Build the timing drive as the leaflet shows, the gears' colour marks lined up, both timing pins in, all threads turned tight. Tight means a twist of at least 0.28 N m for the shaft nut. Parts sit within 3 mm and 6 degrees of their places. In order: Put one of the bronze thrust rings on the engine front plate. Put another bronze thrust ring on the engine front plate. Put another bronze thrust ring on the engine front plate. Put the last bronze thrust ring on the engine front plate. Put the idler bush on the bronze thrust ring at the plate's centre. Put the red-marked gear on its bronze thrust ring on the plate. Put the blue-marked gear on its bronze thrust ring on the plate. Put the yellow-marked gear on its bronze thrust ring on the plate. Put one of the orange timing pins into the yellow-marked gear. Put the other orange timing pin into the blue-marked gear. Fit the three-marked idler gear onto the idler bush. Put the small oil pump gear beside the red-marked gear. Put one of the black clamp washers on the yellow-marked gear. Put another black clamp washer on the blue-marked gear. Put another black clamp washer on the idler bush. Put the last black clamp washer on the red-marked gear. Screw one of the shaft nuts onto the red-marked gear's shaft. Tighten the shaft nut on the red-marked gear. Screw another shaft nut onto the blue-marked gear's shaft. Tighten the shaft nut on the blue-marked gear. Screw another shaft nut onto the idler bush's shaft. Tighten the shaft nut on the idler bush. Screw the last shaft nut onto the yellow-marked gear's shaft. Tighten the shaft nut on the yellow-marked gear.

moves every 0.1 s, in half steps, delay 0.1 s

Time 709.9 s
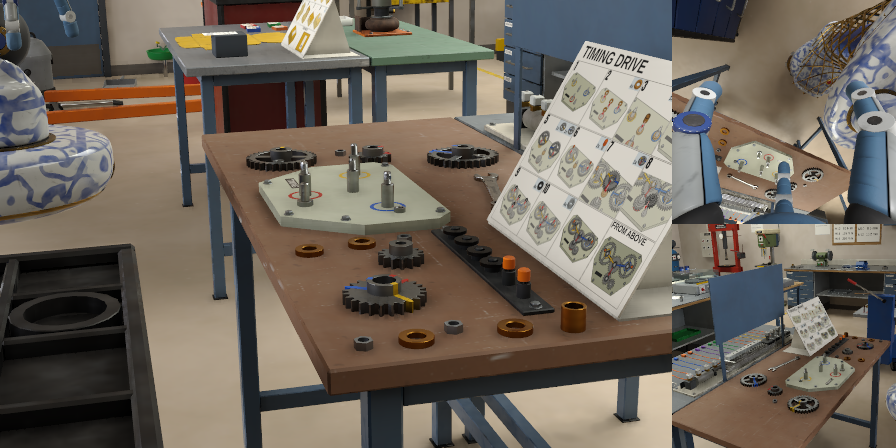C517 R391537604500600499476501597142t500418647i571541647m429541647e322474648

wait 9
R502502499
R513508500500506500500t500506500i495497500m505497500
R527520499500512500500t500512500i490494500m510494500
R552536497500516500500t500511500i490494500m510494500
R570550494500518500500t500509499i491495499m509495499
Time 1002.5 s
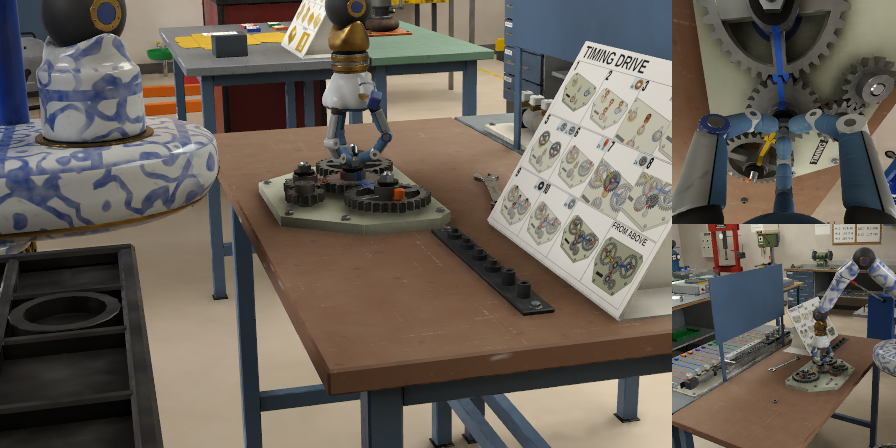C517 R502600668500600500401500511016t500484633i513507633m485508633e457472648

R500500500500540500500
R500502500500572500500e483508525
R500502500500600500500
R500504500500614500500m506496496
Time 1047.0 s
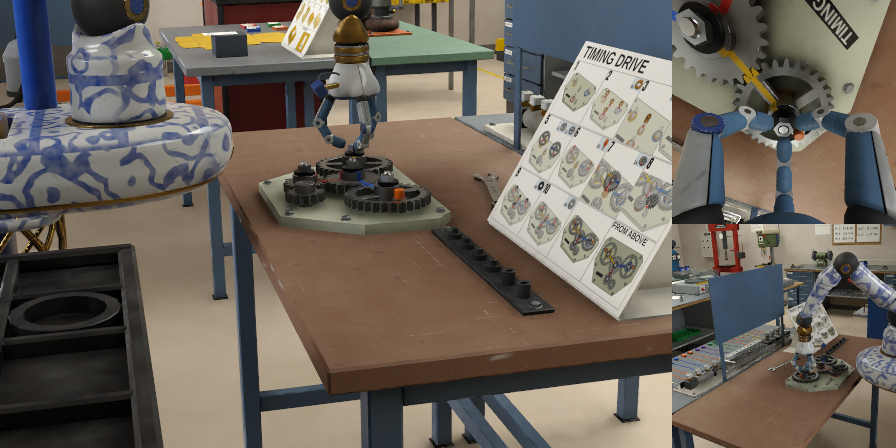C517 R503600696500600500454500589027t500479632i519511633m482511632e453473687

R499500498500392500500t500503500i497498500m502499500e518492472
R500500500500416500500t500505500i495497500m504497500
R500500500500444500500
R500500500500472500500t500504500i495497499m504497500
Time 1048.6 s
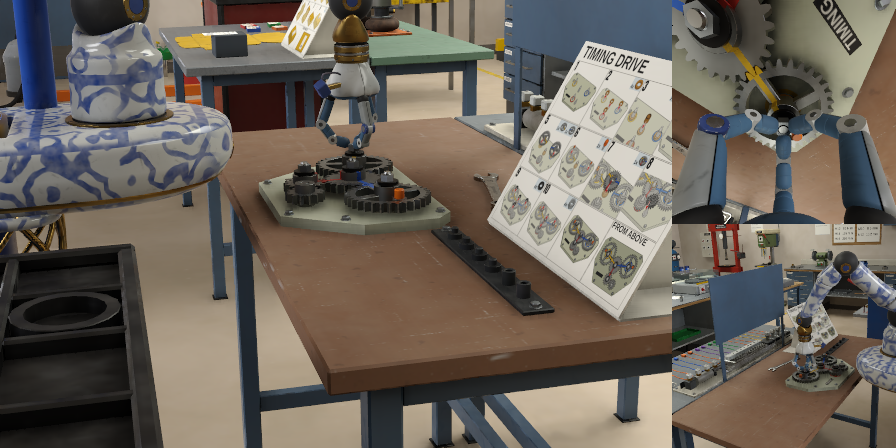C517 R503600696500600500467500594014t500485631i512507632m487507631e453473687

R500500500500614500500
R500500500500614500500e476520534
R500500500500614500500
R498500501500614500500
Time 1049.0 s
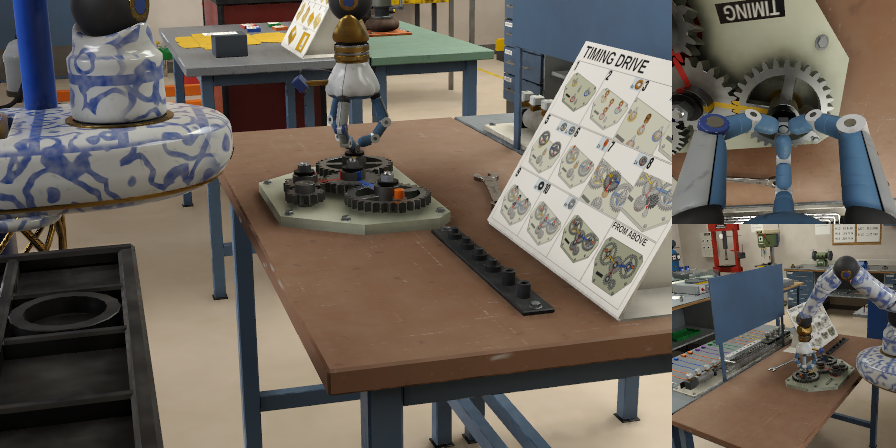C517 R503600696500600500548500588014t500484632i512507632m487507632e448477694

R498500501500614500500e478524533
R498500501500614500500
R498500501500614500500e478528533
R498500501500614500500
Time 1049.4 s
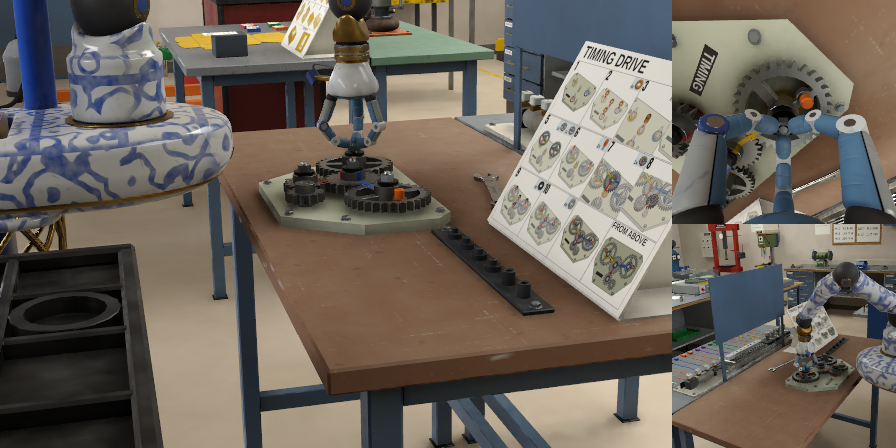C517 R503600696500600500597500523014t500485632i512507632m487507632e444481701

R498500501500614500500e480528528
R498500501500616500500
R498500501500616500500e481528524
R498500501500614500500
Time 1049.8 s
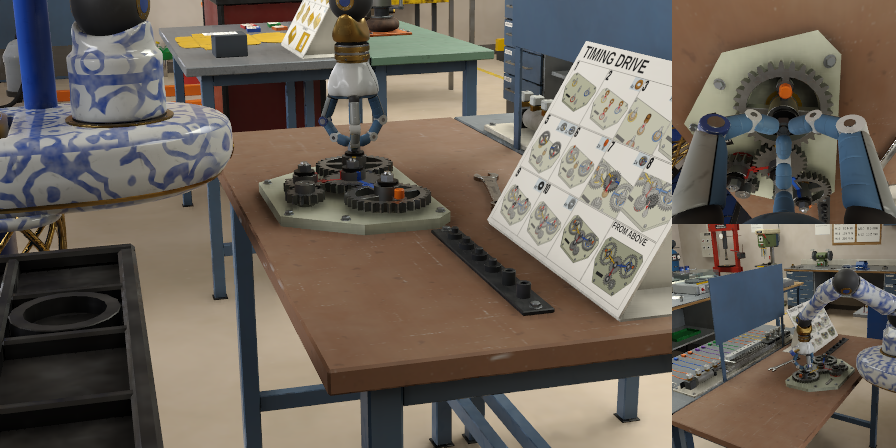C517 R503600696500600500582500443014t500485631i512507632m487507632e440487707

R498500501500614500500e482528521
R498500501502614499500
R499500503500614500500m508495494e486528520
R499500503501616502500t500504498
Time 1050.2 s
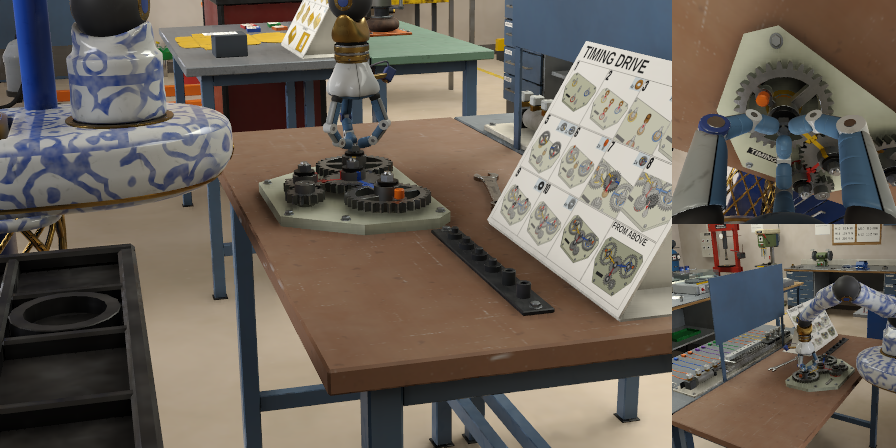C517 R503600696500600500514500401014t500485631i512508632m487508632e437493711

R499500503501616502500e487528517
R497500503500610500500t500503498i495496496m506496495
R497500503500586500500t500501500i498498499m502498499
R499500503500556500500t500499500i499500500m499500500
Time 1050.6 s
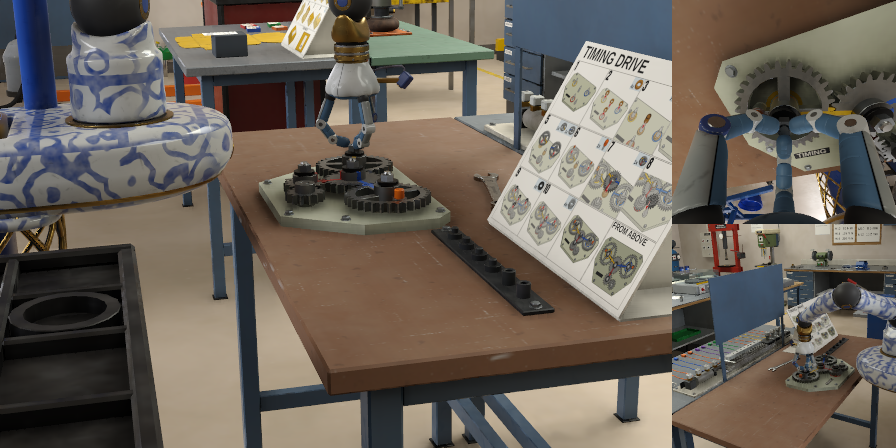C517 R503600696500600500438500422014t500485632i513508633m487507632e434498714

R501500502500512500500t500498500i500501500m498501501e497508503
R499502503500472500500t500497500i501501500m497502501
R498502501500430500500t500497500i502501499m497502500
R499502498500400500500t500496500i503501499m496502500e511480490
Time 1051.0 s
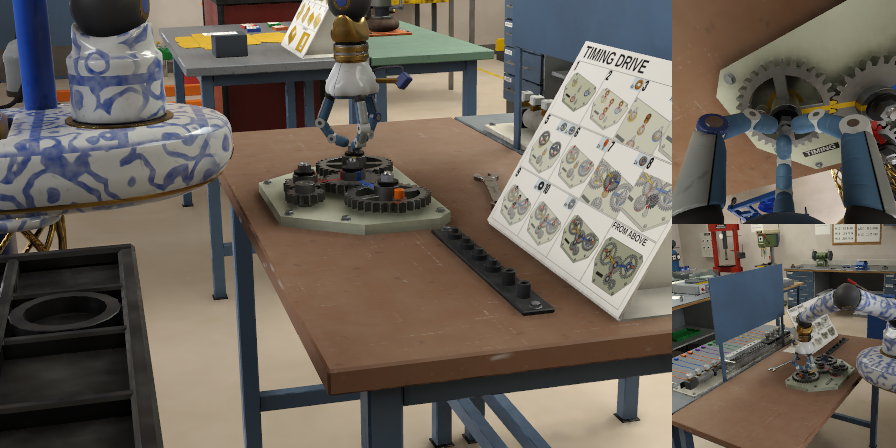C517 R503600696500600500438501422018t500483632i514510633m485509632e433499715

R502500499500386500500i503501499
R500500500498386501500
R500498500499386498500i502501500e511474483
R499498498499384498500
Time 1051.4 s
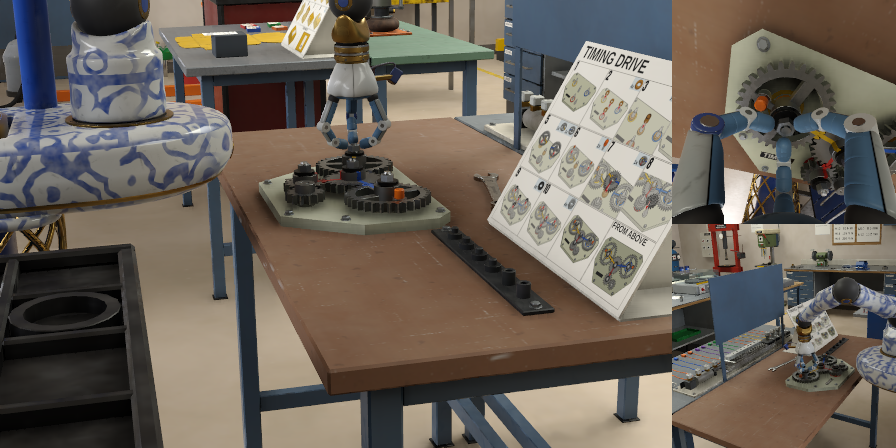C517 R503600696500600500514500401025t500480632i517511632m482510632e436494712

R499500498500386500500t500499501e513476483
R502500499500386500500
R502500499500386500500m499501500
R500498500500384500500e517474477
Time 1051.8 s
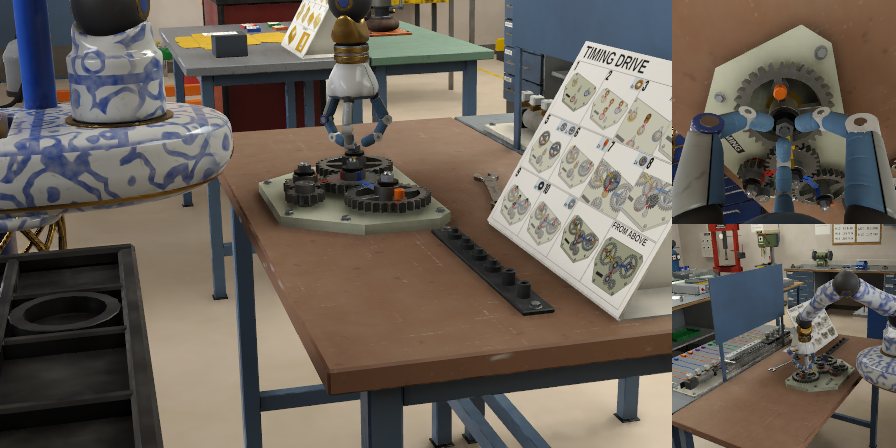C517 R503600696500600500583500444026t500479633i518511632m482510632e439489708

R500498500500384500500
R498500501500384500500
R499500498500386500500e519476474
R499500498500386500500
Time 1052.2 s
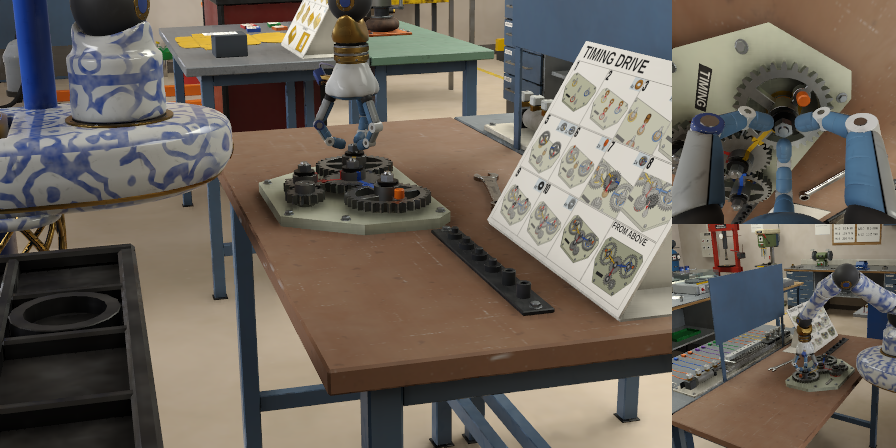C517 R503600696500600500597500525027t500479633i518511632m481511632e443483703

R500498500500386500500
R500498500500386500500e519478470
R500498500500386500500
R500500500500386500500
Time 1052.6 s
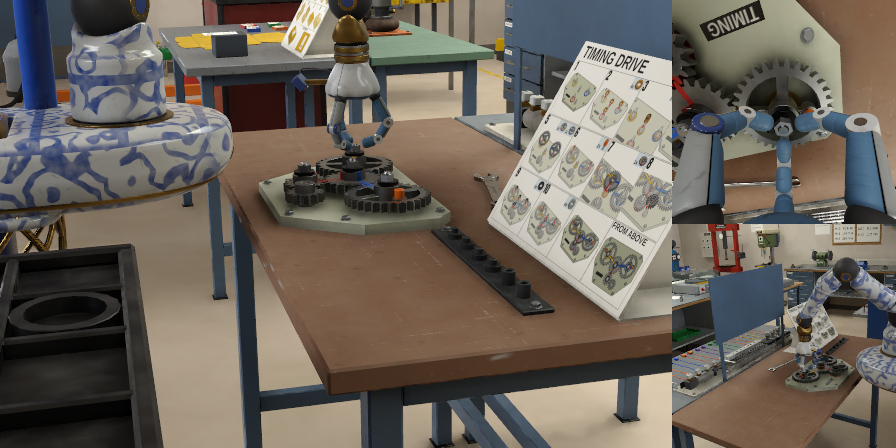C517 R503600696500600500547500588027t500479633i518511632m481511632e447478696

R502500499500386500500e523482469
R501500497499386498500
R498500501499384498500
R499500498500384500500e521488469
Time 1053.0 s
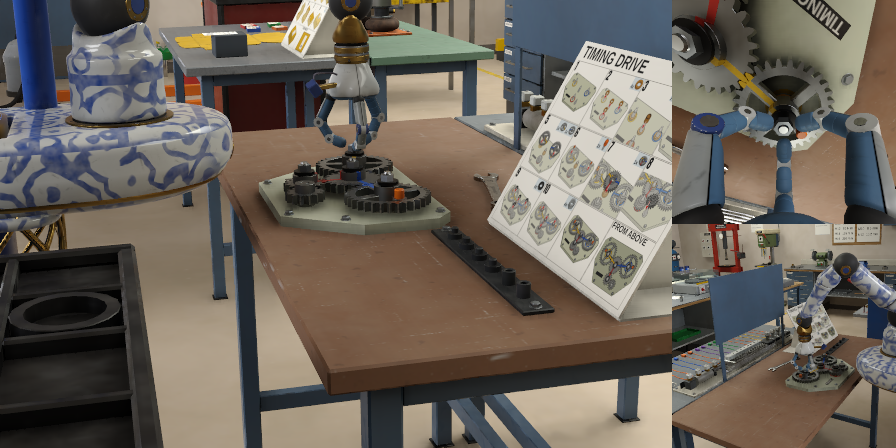C517 R503600696500600500466500594027t500479633i518511632m481511632e452474690

R500498500500386500500
R500498500500392500500t500503500i498498500m502499500
R500500500500414500500t500505500i497497500m504498500
R502500499500442500500t500505500i496497500
